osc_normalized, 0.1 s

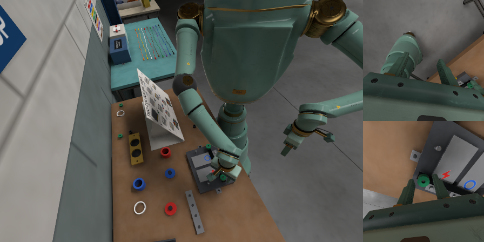R 483 -26 55, 0 0 -100, -41 -91 0, 41. L 337 225 142, -1 0 -100, 84 -54 0, 66. Base. Camera 802 -66 806, -61 -23 -76, -24 97 -10

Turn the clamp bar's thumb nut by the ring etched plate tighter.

[-0.038, -0.026, 0.040, 0.000, -0.001, 0.237, 0.25, 0.000, 0.000, 0.000, 0.000, 0.000, 0.000, -0.19, 0.000, 0.000, 0.000]
